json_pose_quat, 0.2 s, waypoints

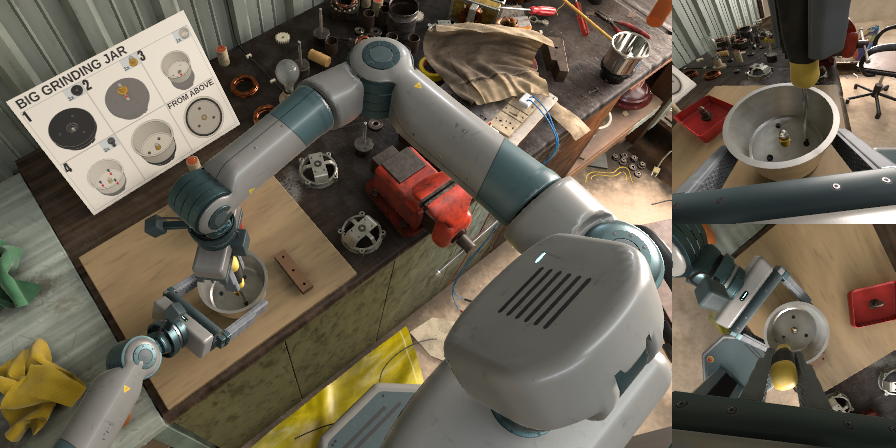R 508 82 202, 0 0 -100, 66 -75 0, 32. L 541 77 69, 15 -85 -50, -98 -17 0, 121. Base. Camera 109 201 1080, 35 -33 -88, -68 -73 0
{"right": {"position": [0.508, 0.082, 0.202], "rotation": [0.002, 0.936, 0.351, 0.001], "gripper": 0.032}, "left": {"position": [0.541, 0.077, 0.069], "rotation": [0.322, 0.663, -0.557, 0.384], "gripper": 0.121}, "base": [0.000, 0.000, 0.000]}

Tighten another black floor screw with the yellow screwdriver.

{"right": {"position": [0.508, 0.082, 0.199], "rotation": [-0.002, 0.998, 0.055, -0.002], "gripper": 0.000}, "left": {"rotation": [0.322, 0.663, -0.556, 0.384], "gripper": 0.112}}
